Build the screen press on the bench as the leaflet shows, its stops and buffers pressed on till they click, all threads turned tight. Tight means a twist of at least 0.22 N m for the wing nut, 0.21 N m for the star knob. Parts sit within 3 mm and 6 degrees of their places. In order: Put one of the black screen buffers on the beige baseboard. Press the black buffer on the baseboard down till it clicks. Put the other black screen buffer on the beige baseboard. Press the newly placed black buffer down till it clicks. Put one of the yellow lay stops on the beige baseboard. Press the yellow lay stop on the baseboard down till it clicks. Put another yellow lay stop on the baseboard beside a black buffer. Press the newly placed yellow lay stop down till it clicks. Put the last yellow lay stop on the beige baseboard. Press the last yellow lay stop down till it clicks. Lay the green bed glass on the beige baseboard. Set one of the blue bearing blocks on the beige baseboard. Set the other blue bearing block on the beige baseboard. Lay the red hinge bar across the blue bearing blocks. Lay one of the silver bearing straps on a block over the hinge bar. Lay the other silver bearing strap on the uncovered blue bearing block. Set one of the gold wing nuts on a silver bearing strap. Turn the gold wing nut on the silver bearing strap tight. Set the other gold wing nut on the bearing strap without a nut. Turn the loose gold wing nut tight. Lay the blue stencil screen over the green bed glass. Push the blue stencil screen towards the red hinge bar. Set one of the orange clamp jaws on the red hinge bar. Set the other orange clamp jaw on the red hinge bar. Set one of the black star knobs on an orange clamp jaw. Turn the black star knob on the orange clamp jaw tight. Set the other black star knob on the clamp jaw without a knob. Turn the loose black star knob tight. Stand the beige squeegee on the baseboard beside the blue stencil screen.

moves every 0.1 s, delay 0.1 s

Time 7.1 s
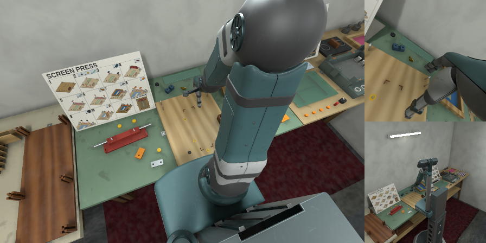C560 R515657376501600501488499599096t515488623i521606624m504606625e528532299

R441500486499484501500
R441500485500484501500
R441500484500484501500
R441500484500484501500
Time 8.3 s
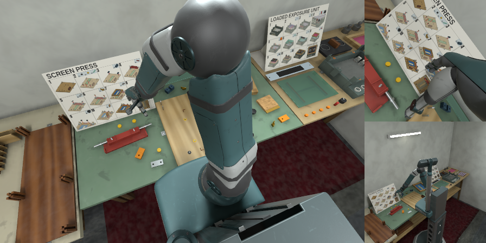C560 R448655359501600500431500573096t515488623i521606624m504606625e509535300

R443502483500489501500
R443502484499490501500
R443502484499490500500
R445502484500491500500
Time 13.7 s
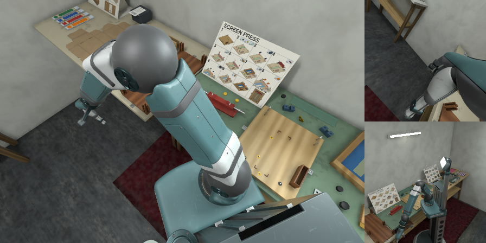C560 R404657347500600500414500551072t515488623i515605624m506544574e486546302

B498500501
B489500503
B474500505
B459500508
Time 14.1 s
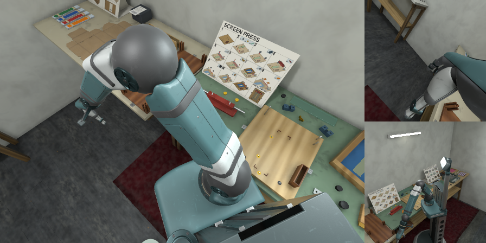C560 R404657347500600500414500551072t515488623i515605624m506544574e486546302

B451500510
B451499511
B460500509
B475500504
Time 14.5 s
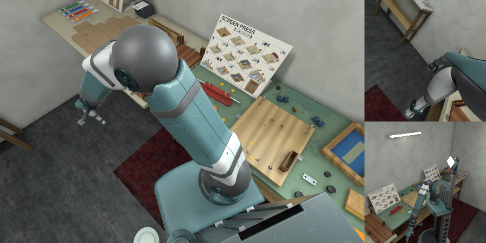C560 R404657347500600500414500551072t515488623i515605624m506544574e486546305

hold
hold
hold
hold
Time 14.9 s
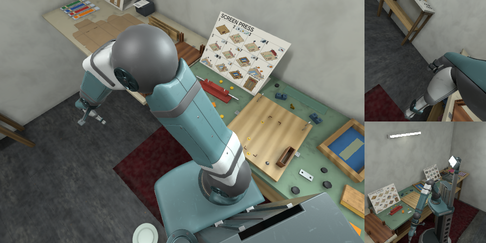C560 R404657347500600500414500551072t515488623i515605624m506544574e487546302

hold
hold
hold
hold
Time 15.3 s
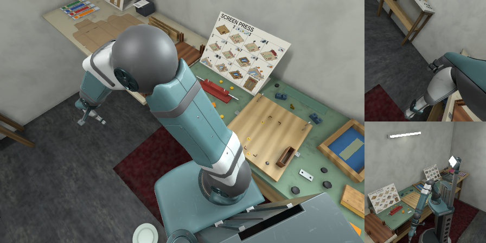C560 R404657347500600500414500551072t515488623i515605624m506544574e486546302

hold
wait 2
R501501502t500501501i500498501
R508499513500503500500t500512501i500483499
R516498526500506500500t500513501
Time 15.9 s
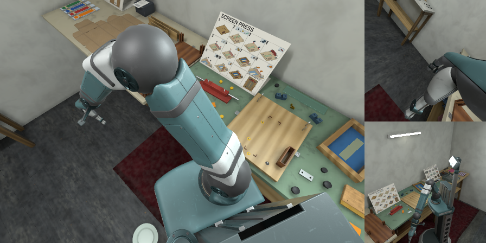C560 R404657347500600500414500551072t515488623i515605624m506544574e486546302

R524498537500508500500t500513501i500487495
R530499543500510500500t500507499i501487483
R534500545500511500500t500503498i501488485
R537501546501511500500t500506493i501490489
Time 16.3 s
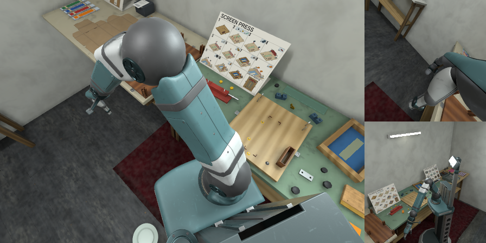C560 R412656361500600500420500560046t515503625i515584618m506544574e490545306

R539501544501510499500t501511486i500498497
R541501543501510499500t500511484i500496500
R543501541501511499500t500510488
R544502540500511500500t499503498i500499500
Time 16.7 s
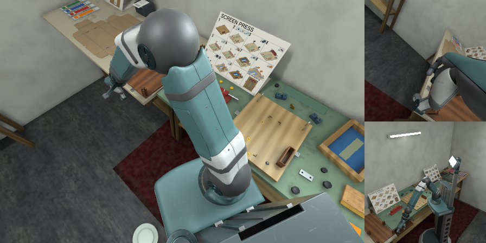C560 R428656378500600501430500572030t516514612i516575608m506544574e496545312

R546502538500511499500t500502500i501494498m500500499
R547502536501510499500t501503499i500499500m500499500
R549502534501510499500t501500497
R550502532501511500500t500500498m500500501
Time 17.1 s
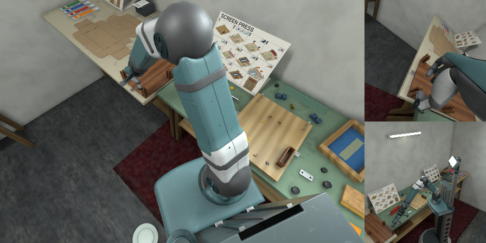C560 R446656394501600501442500582023t516519609i517570607m506544574e502545318

R551502530500511500500t500502499i500501500
R552502528500510499500
R554502525501510499500
R555502523501510499500
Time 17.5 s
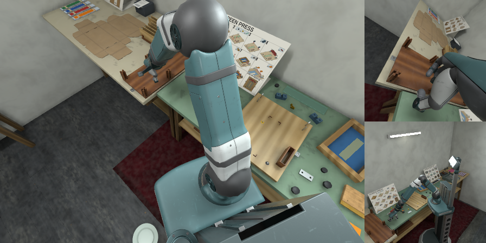C560 R466656406502600501456500590022t516521607i517572608m506544575e509546322

R556502521501511499500
R556502520500511499500
R556503517500511499500
R557503515500511499500
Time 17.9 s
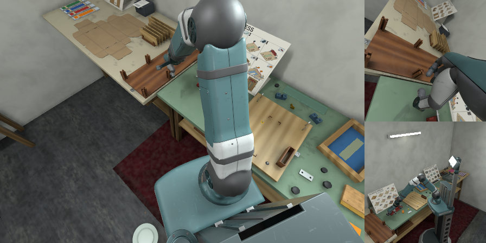C560 R488657415502600501470500595021t516522606i517572608m506544575e516546325

R558503512501510499500
R558502509501510499500
R559502507500511499500
R559503505500511499500
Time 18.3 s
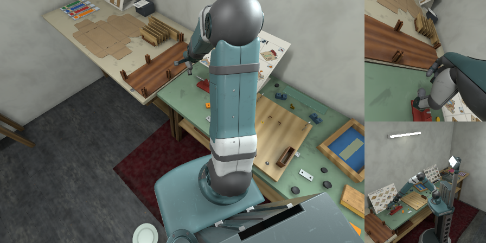C560 R511658420503600501485499599021t516522606i517572608m506544575e524546327

R559503503500510499500
R559503500500510499500
R559503497500510499500
R559504495500510499500
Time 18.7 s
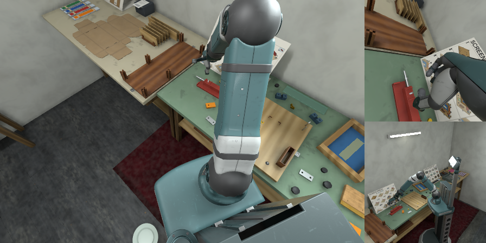C560 R534658421504600500500500600021t516522606i517572608m506544575e533546328

R559504493500510499500
R559504491500511499500
R558504488500511499500
R557504486500510499500
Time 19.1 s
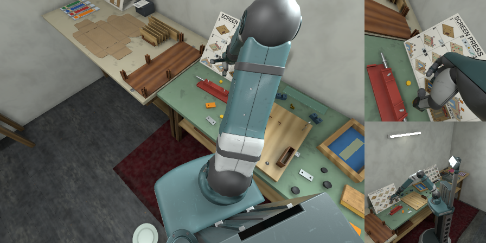C560 R558659418505600500515500599021t516522606i517572608m506544575e541547327

R556504483500510499500
R556504481500510499500
R556504479500510499500
R555504477500510498500
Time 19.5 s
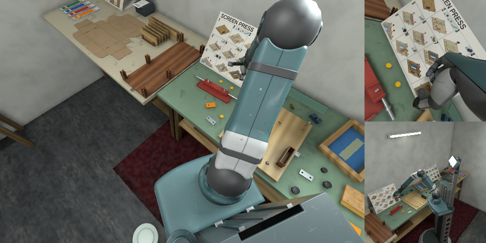C560 R580661412505600499530500596021t516522606i517572608m506544575e549547325

R553505475500510498500
R552506473499509499500
R550507471499509499500
R547508470499509498500
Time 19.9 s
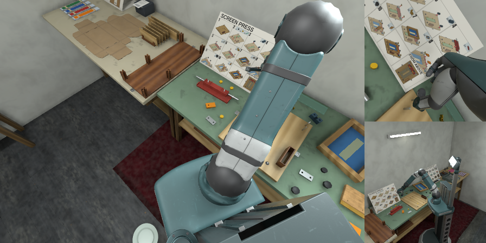C560 R602662402507600498543499590021t517522606i517572608m506544575e558548323

R540509473499507498500
R532511480499504498500
R524517496499500497500
R520523512498496496500
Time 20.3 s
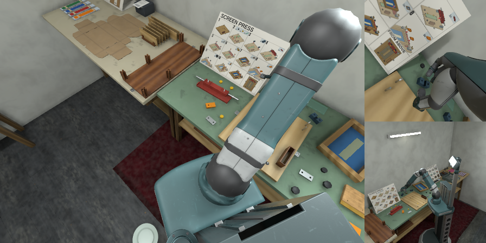C560 R618666392508600496551499586021t516522606i517572608m506544575e565550320

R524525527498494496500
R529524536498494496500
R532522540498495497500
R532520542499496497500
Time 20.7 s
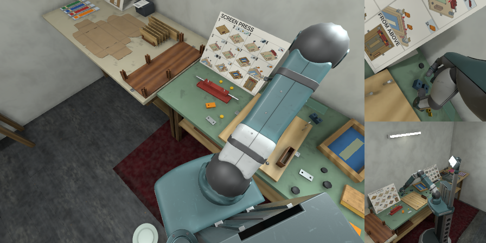C560 R628675401514599493546500589021t516522606i517572608m506544575e572561328

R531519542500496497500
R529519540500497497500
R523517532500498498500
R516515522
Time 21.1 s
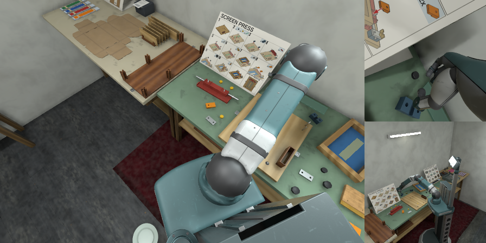C560 R641683418517598492541501591021t517522606i517572608m506544575e579581338

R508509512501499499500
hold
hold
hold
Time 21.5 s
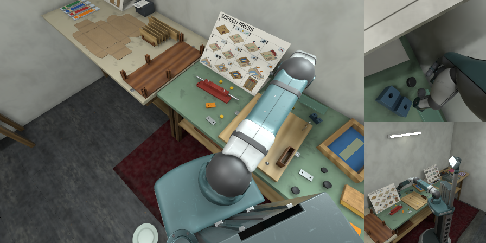C560 R646687424518598492540500592021t517522606i517572608m506544575e581591340

R496508503
R494516504500499500500
R495520504
R498518502
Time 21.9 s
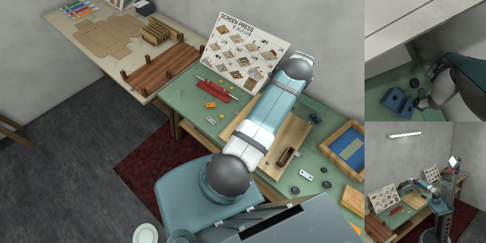C560 R644690425518598492539500592021t517522606i517572608m506544575e581593341

R500516500
R500519499
R500520499
R500520499
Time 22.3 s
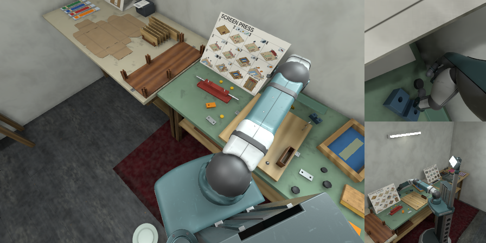C560 R645692426518598492539500592021t516521606i517572608m506544575e582596343

hold
hold
R497508501
R497496501t499500502
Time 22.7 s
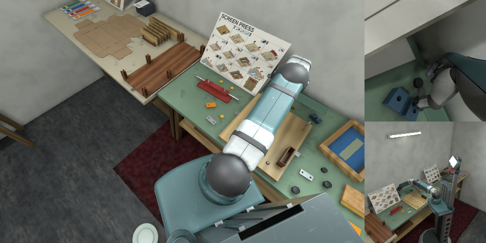C560 R646692425518598491539502592021t518522605i517572608m506544575e582597343

R497485502t499500502
R497477502
R498483502t500500499
Rt500500499
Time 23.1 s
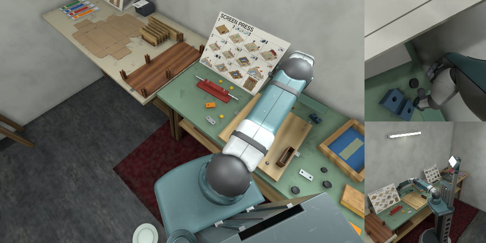C560 R645687425518598492539501592021t517522607i517572608m506544575e581591341

R499502501
hold
R500502500
R499510501
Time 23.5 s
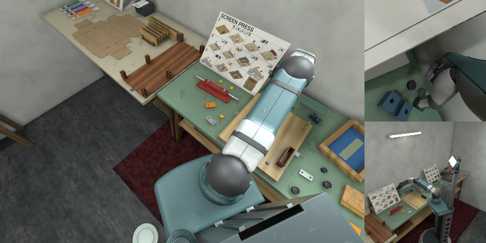C560 R644686425518598492539500592021t517522606i517572608m506544575e580590341

R498520501
R498523501500499499500
R500521501
R502519500
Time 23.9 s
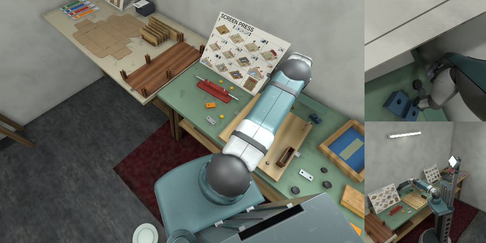C560 R644692425519598492538500592021t517522606i517572608m506544575e581594342

R502522498500501500500
R501523498
hold
hold
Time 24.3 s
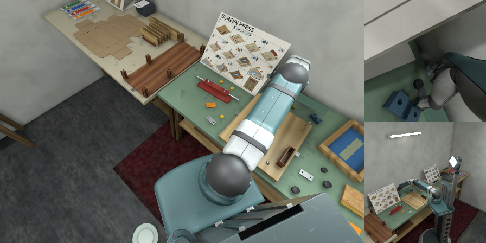C560 R646693426519598492539501592020t517522606i517572608m506544575e582597343

hold
R497521500t500499501
R496521501
R495516501t500498501
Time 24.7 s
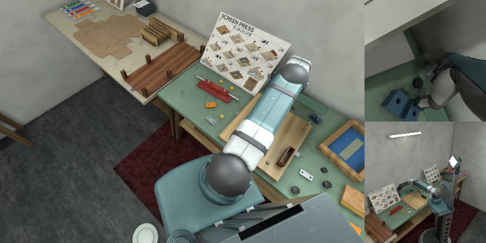C560 R646693425518598490539502592020t516523606i517572608m506544575e583598342

R495508501
R495500501t501498501
R496491502
R497484503
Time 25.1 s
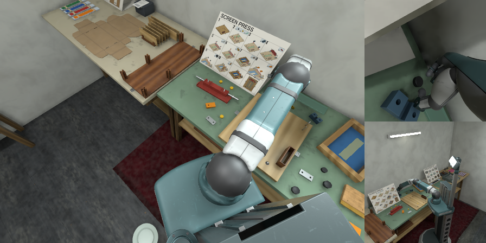C560 R645692424518598491539502592021t516521607i517572608m506544575e581596341

R497482503t501500500
R498489501t500501499
hold
R500501500500500500500
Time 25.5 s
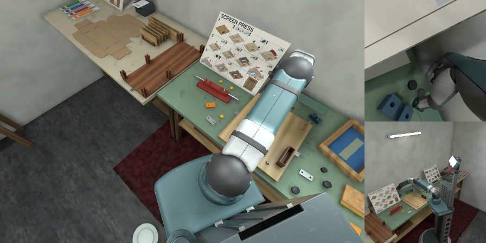C560 R644686425519598493538499592022t517521607i517572608m506544575e580590341

R500502500
hold
R499506500
R498515500
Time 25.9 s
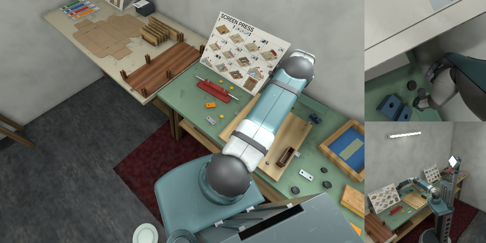C560 R644686425519598493538499592021t517522606i517572608m506544575e580590341

R498521500
R499521500
R501518499500500500500
R501517498
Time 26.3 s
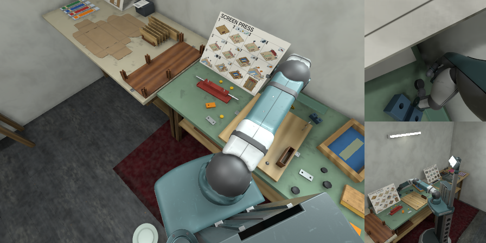C560 R644693426519598493538499592021t516522606i517572608m506544575e581595342

R501519498
R501507501
R499503499500500500500
Ri499502501
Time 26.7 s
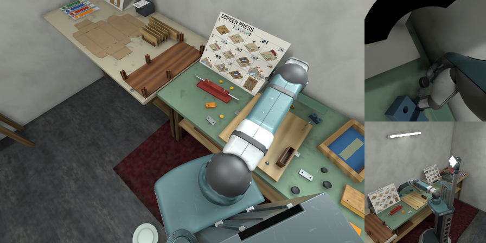C560 R644697425519598493539499592020t517522606i517571607m506544575e582598342

Rt500501500i500500501
Rt500505500i500496501
hold
hold
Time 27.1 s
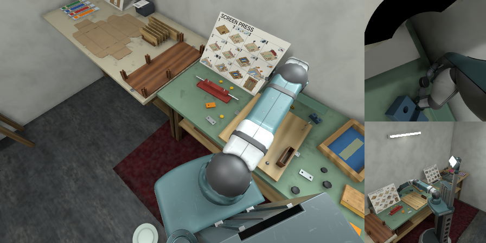C560 R644697425519598493539499592017t517524606i517570607m506544575e581598342

Rt501502500i501496501
Ri501496501
Rt500497500i500496501
R500504499i500496500
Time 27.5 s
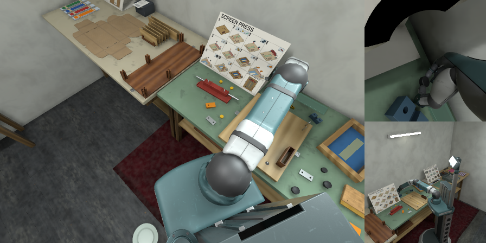C560 R644696425519598493539499592012t518527606i518566607m506544575e581598342

Ri500496500
Ri501496501
Ri501496501
Ri500496501
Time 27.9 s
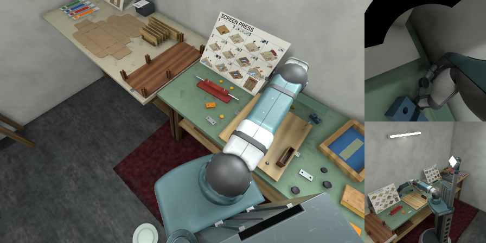C560 R644697425519598493539499592014t517524606i518562607m506544574e581598342

Ri500496500
Rt500502500i500499500m500500499
Rt500504499i500498499m500500497
hold
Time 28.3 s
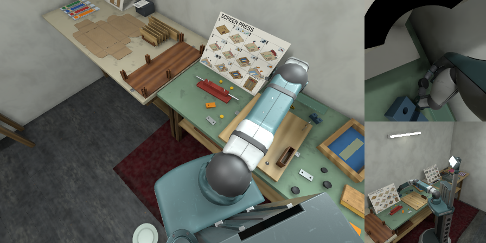C560 R644697425519598493539499592013t517524606i518560607m506544574e581598342

Rt500504499i500497499m500500497
Rm500500497
Rm500500497
Rm500500497
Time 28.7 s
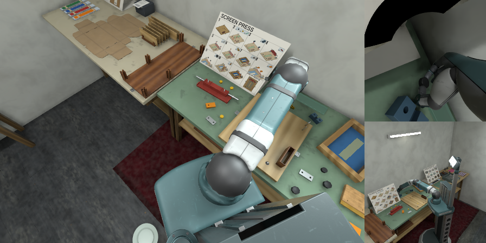C560 R644697425519598493539499592011t517527606i518561607m506544570e581598342

R501498499
R501488499m500500497
R498481496t500501499
R493479490t500500499i501497499
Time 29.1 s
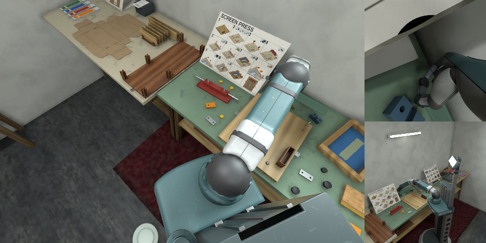C560 R644693425519598492539500592010t517527606i518561608m506544567e581596342

R486479481m500500501
R479476472
R473474465
R471474462
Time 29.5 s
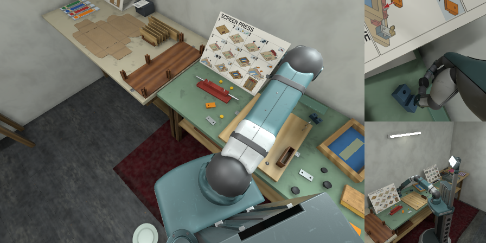C560 R637684416519598493538499592011t517526606i518561608m506544567e578581338

R471475461i500496499
R471476461
R471478461t500502499i500496498m500500499
R472480462499501501500i501496498m500501498
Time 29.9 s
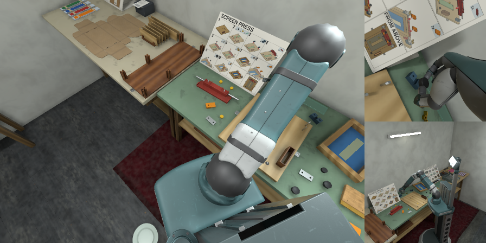C560 R625673400520598493538499592011t517526606i518561608m506544567e571561328

R476485468
R482491476
R489497485
Rt499501499
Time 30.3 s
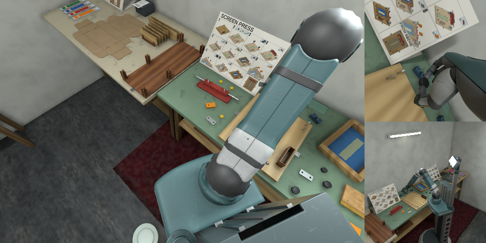C560 R616667388519598493539499592011t517527606i518561608m506545565e564549320

R500501499t499500500i500497499m500500501
Rm500499502
hold
Rt500501499 B497500500
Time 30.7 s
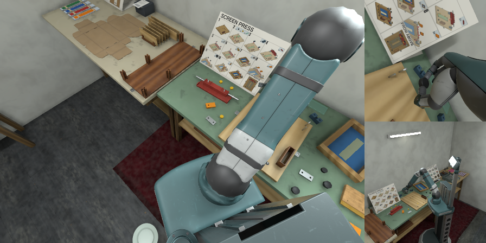C560 R616667387519598492539500592011t517526607i518561608m506544566e563548319

B489500500
B478500500
B467500501
B457500502
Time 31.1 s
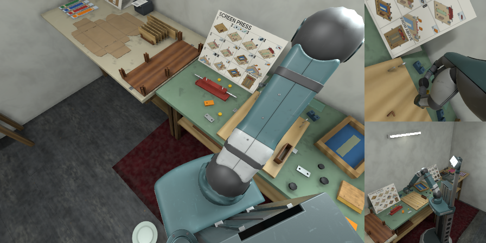C560 R616667387519598492539500592011t517526606i518561608m506544567e563548320

B448500502
B441500502
B435500502
B432500501
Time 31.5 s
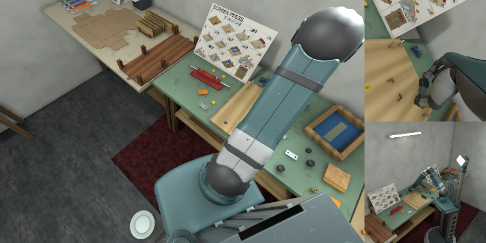C560 R616667387519598492539500592011t517526606i518561608m506544567e562548322

B430500500
B430500499
B432500500
B437500500
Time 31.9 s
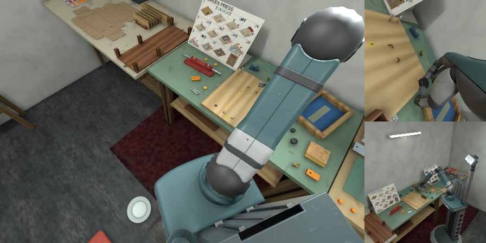C560 R616667387519598492539500592011t517526606i518561608m506544567e562548322

B442500500
B449500500
B458500500
B469500500
